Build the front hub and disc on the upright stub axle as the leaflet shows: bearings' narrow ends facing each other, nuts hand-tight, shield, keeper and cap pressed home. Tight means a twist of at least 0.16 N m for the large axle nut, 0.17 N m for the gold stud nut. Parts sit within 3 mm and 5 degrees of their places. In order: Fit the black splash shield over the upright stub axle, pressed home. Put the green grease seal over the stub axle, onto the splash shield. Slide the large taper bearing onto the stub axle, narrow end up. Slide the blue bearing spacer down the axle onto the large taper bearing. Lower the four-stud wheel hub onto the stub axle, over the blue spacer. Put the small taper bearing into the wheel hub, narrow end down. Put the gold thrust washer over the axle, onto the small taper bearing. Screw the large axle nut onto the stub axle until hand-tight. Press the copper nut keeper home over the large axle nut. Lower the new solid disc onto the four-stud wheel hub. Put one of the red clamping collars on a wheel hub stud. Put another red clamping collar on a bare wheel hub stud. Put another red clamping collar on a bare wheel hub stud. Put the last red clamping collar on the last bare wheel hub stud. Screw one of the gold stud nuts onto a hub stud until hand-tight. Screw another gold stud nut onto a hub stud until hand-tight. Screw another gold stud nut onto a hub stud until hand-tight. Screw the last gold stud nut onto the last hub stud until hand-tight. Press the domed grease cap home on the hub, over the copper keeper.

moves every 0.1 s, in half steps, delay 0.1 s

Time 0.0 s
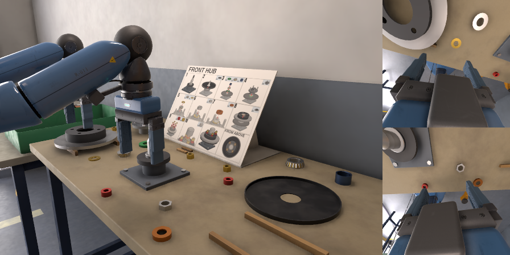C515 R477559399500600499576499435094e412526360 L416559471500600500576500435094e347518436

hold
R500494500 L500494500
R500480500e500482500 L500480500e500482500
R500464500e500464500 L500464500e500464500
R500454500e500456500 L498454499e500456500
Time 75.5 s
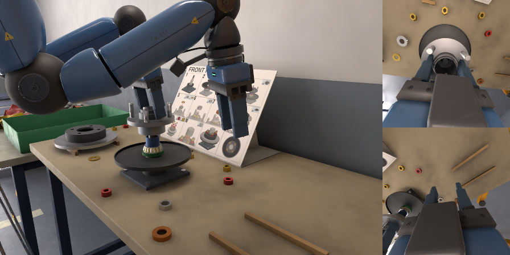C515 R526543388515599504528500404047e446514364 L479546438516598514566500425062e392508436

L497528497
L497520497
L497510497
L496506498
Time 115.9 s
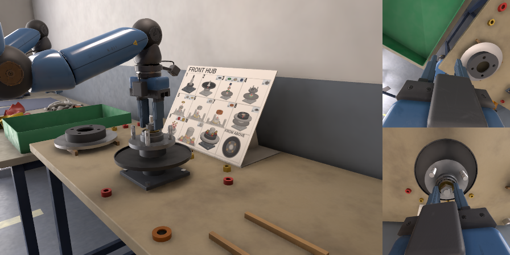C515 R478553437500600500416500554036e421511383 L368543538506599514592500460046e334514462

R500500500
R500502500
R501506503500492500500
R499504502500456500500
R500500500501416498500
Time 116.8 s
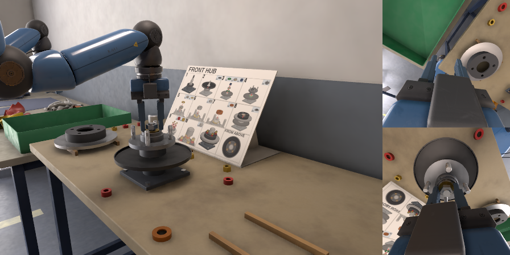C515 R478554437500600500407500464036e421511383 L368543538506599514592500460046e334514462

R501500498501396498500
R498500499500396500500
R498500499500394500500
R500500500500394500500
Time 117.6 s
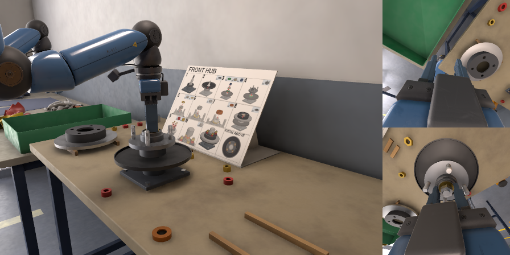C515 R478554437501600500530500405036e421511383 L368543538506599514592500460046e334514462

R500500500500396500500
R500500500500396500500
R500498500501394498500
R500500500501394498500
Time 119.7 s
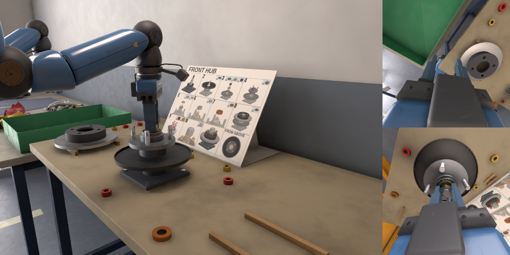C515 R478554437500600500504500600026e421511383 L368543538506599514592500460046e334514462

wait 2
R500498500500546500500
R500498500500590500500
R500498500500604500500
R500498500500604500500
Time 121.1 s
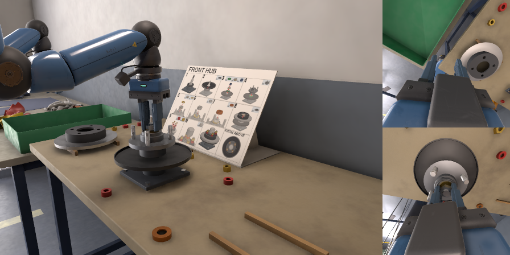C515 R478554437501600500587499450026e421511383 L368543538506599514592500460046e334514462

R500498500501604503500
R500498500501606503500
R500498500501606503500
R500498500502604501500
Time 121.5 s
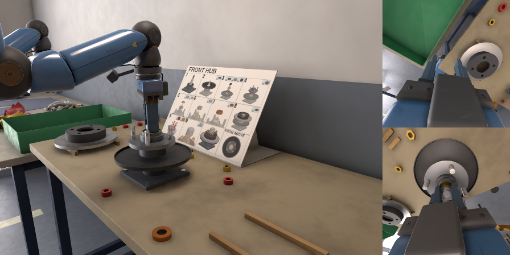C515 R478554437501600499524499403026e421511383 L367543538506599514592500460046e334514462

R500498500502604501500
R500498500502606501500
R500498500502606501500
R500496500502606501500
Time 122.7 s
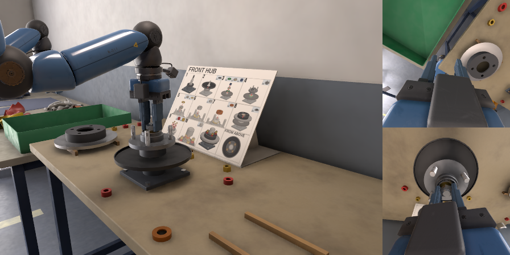C515 R478554437500600500414500551027e421511383 L368543538506599514592500460046e334514462

hold
hold
hold
R500500500500454500500
R500500500501410498500
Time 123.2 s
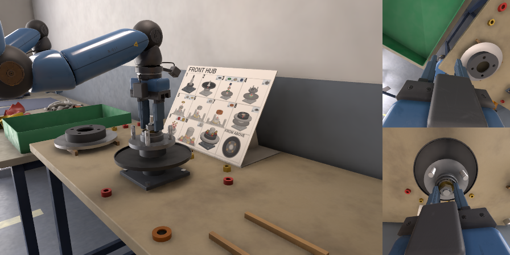C515 R478554437500600500416500554036e421511383 L368543538506599514592500460046e334514462

R498500499501396498500
R498500499500394500500
R500500500500394500500
R500498500501396498500
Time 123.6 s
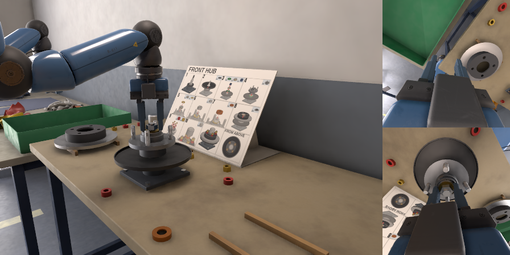C515 R478554437500600500404500474036e421511383 L368543538506599514592500460046e334514462

R501500498501396498500
R501500498500394500500
R500500500498394499500
R500498500501394498500
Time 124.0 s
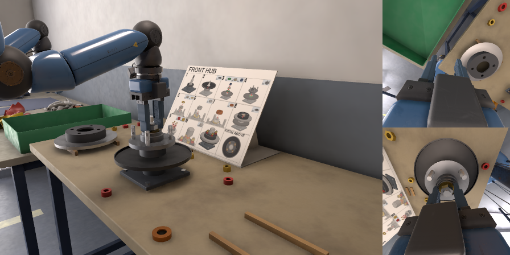C515 R478554437500600500452500412036e421511383 L368543538506599514592500460046e334514462

R498498499500396500500
R498500499500396500500
R500500500500394500500
R500500500501394498500
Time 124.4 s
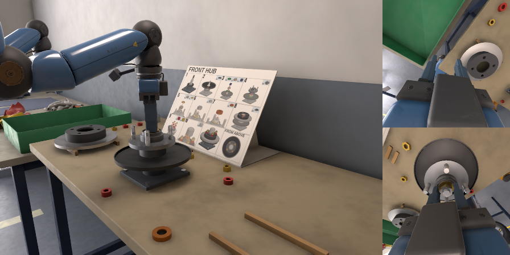C515 R478554437500600500530500405036e421511383 L368543538506599514592500460046e334514462

R500498500501396498500
R500498500500396500500
R500500500500394500500
R500500500501394498500
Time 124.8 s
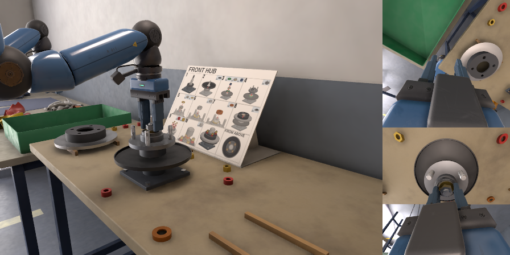C515 R478554437500600500585500447036e421511383 L368543538506599514592500460046e334514462

R500500500501396498500
R500498500498396499500
R500498500498394499500
R498500499501394498500
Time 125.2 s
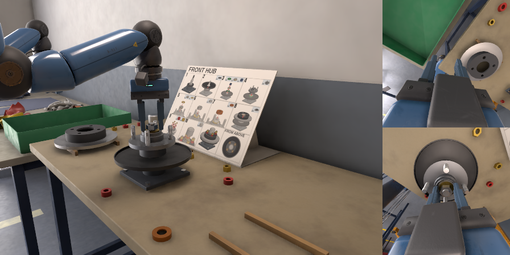C515 R478554437500600500594500534036e421511383 L368543538506599514592500460046e334514462

R498500499501394498500
R500500500500396500500
R500498500500396500500
R501500498500402500500
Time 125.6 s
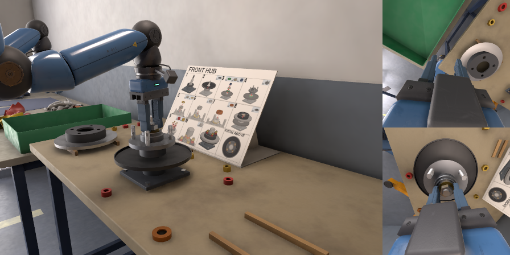C515 R478554437500600500541500591036e421511383 L368543538506599514592500460046e334514462

R500500500500440500500
R500500500500480500500
hold
R500500500501500498464
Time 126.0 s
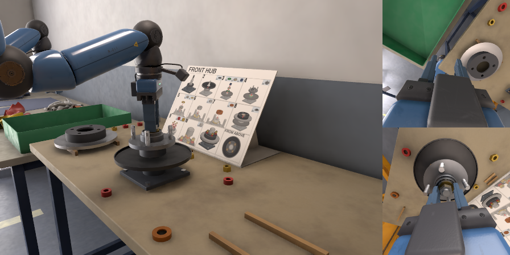C515 R478554437500600500505500600036e421511383 L368543538506599514592500460046e334514462

hold
R498498499500500500500
hold
hold
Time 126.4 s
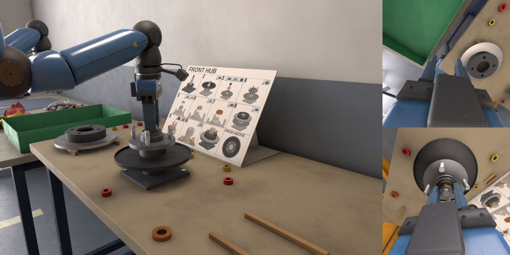C515 R478554437500600500505500600032e421511383 L368543538506599514592500460046e334514462

hold
hold
hold
R500500500500544500500
R500500500500590500500
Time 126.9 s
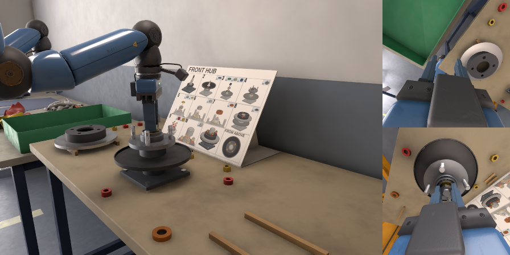C515 R478554437500600500509500600026e421511383 L368543538506599514592500460046e334514462

R500500500500604500500
R500500500500604500500
R500500500502606501500
R500500500501606503500
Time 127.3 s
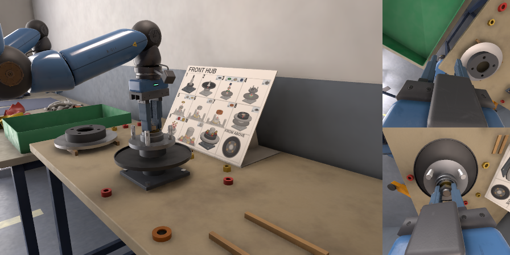C515 R478554437501600500577499564026e421511383 L368543538506599514592500460046e334514462

R500500500501604503500
R500500500502604501500
R500500500501606503500
R500500500501606503500
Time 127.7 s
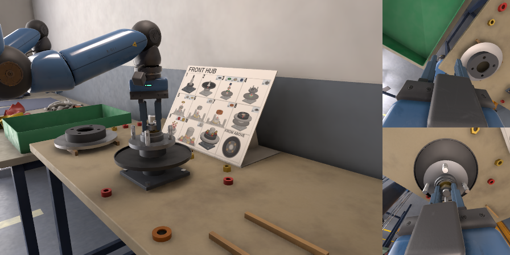C515 R478554437501600500600499499026e421511383 L367543538506599514592500460046e334514462

R500500500502606501500
R500500500502606501500
R500498500501604503500
R500498500502604501500
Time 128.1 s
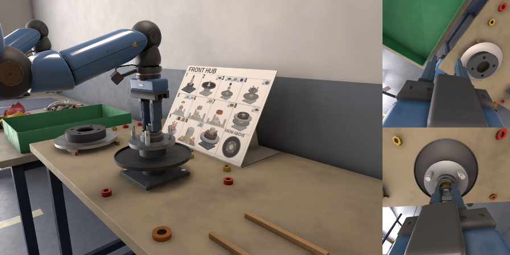C515 R478554437501600499560499420026e421511383 L368543538506599514592500460046e334514462

R500498500502606501500
R500498500502606501500
R500498500502606501500
R500498500502604501500
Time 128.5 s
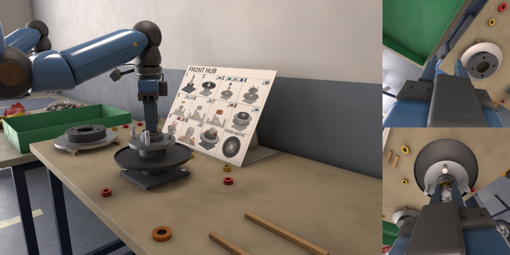C515 R478554437501600499484499401026e421511383 L368543538506599514592500460046e334514462

R500498500502604501500
R500498500502606501500
R500498500502606501500
R500498500502606501500
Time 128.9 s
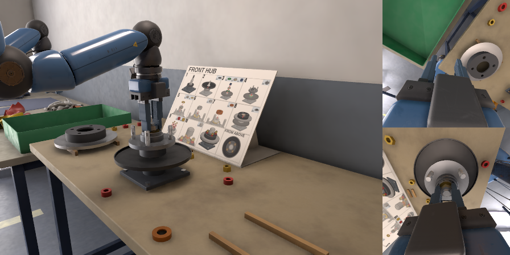C515 R478554437500600499418500443026e421511383 L368543538506599514592500460046e334514462

R500498500502604501500
R500498500502604501500
R500498500502604501500
R500498500502598501510
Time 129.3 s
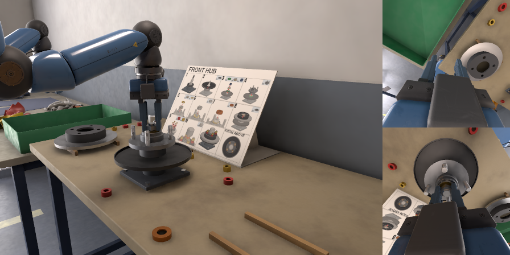C515 R478554437500600500400500509026e421511383 L368543538506599514592500460046e334514462

R500498500502562501500
hold
hold
hold
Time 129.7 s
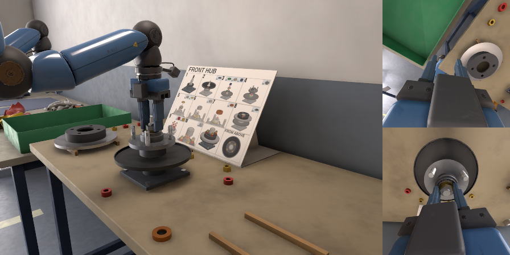C515 R478554437500600500416500554036e421511383 L368543538506599514592500460046e334514462

R500500500500500500500
hold
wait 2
R498500499500456500500
R498500499500410500500
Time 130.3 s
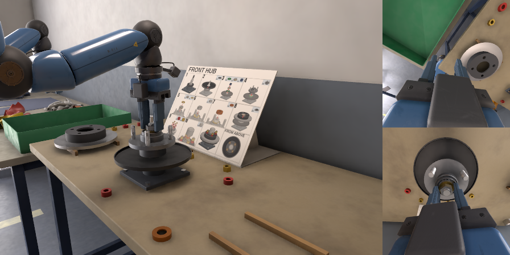C515 R478554437500600500416500554036e421511383 L368543538506599514592500460046e334514462

R500500500500394500500
R500498500500396500500
R500498500501396498500
R500500500501394498500
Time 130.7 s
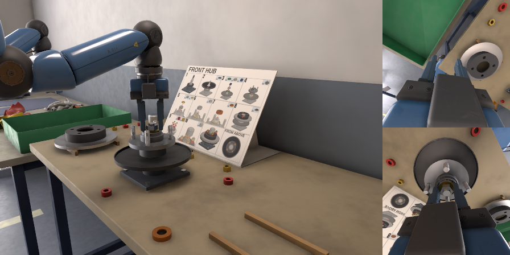C515 R478554437500600500401500483036e421511383 L368543538506599514592500460046e334514462

R500500500500394500500
R500500500500396500500
R501500498500396500500
R499500497500394500500
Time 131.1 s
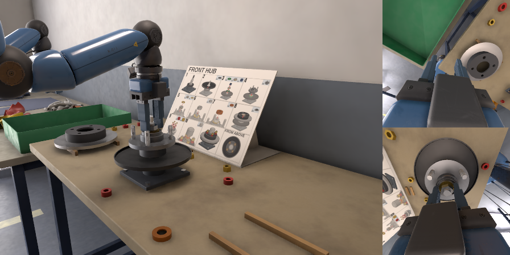C515 R478554437500600500452500412036e421511383 L368543538506599514592500460046e334514462

R500498500501394498500
R500498500501394498500
R500500500500396500500
R500500500500396500500
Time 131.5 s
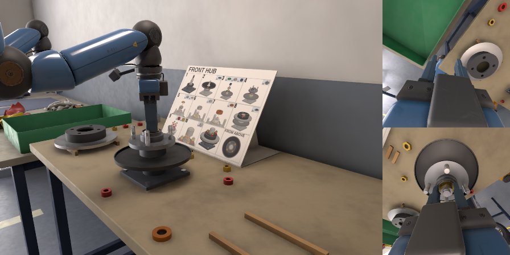C515 R478554437501600500531500405036e421511383 L368543538506599514592500460046e334514462

R500498500501394498500
R498500499501394498500
R498500499498396499500
R500498500498396499500
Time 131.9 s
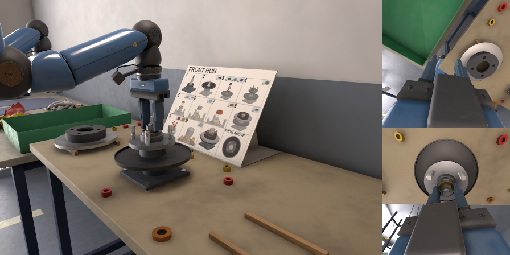C515 R478554437501600500590500456036e421511383 L368543538506599514592500460046e334514462

R500498500500394500500
R500500500500394500500
R500500500501396498500
R500500500501396498500
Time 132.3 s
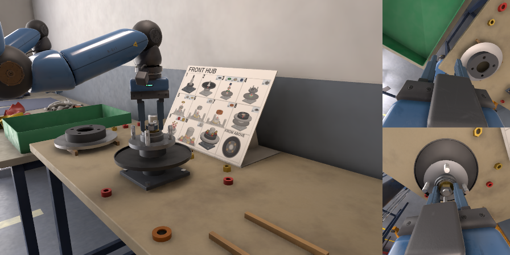C515 R478554437500600500597500525036e421511383 L368543538506599514592500460046e334514462

R500500500500394500500
R500498500500394500500
R500498500501396498500
R498500499501402498500
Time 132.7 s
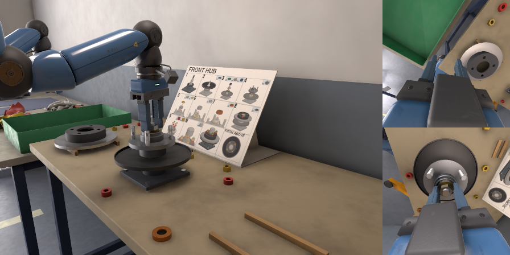C515 R478554437500600500540500592036e421511383 L368543538506599514592500460046e334514462

R498500499500440500500
R500500500500480500500
hold
R501500498500500500464
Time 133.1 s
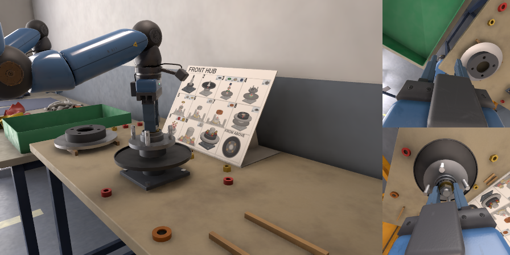C515 R478554437500600500504500600036e421511383 L368543538506599514592500460046e334514462

hold
hold
hold
hold
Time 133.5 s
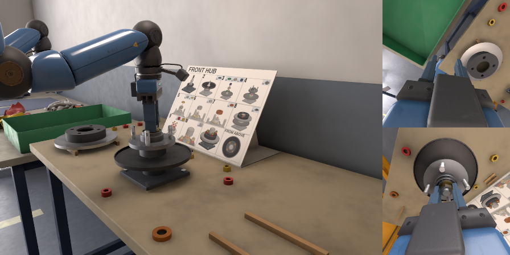C515 R478554437500600500504500600027e421511383 L368543538506599514592500460046e334514462

hold
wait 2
R500498500500544500500
R500498500500590500500
R500498500500604500500
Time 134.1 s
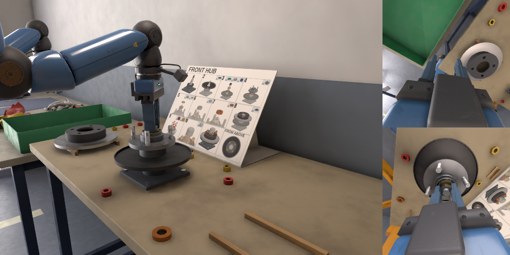C515 R478554437500600500527500596026e421511383 L368543538506599514592500460046e334514462

R499498502499604502500
R499498502499606502500
R499498502500606500500
R499498502501604503500
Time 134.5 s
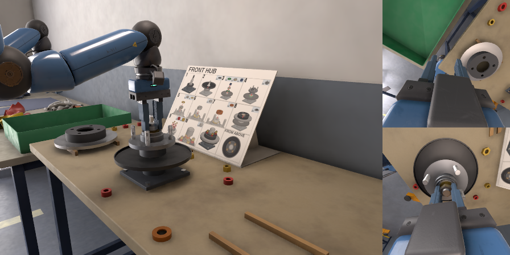C515 R478554437501600500588499547026e421511383 L368543538506599514592500460046e334514462

R500498500501606503500
R500498500500606500500
R499498502500606500500
R501498503501606503500
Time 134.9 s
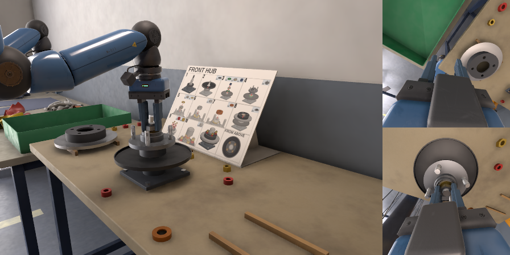C515 R478554437501600500591499459026e421511383 L368543538506599514592500460046e334514462

R502498501502604501500
R502498501502604501500
R502498501502606501500
R502498501502606501500
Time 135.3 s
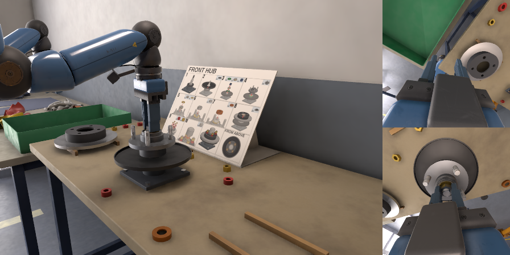C515 R478554437501600499534499406026e421511383 L367543538506599514592500460046e334514462

R502498501502606501500
R502498501502606501500
R502498501502606501500
R502498501502606501500
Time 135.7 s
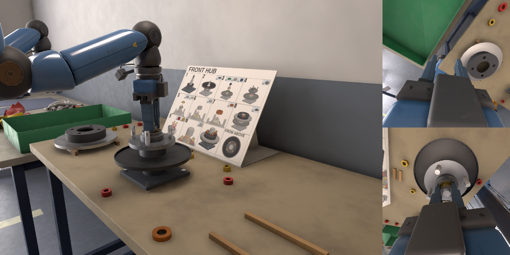C515 R478554437501600499455500410026e421511383 L367543538506599514592500460046e334514462

R502496501502604501500
R501496498502606501500
R501496498502606501500
R501496498502606501500
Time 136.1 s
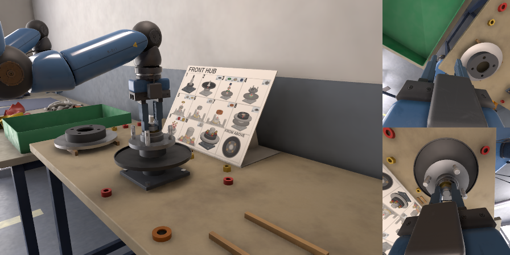C515 R478554437500600499405500470026e421511383 L368543538506599514592500460046e334514462

R500496500502606501500
R500496500502604501500
R500496500502598501510
R500496500502562501500
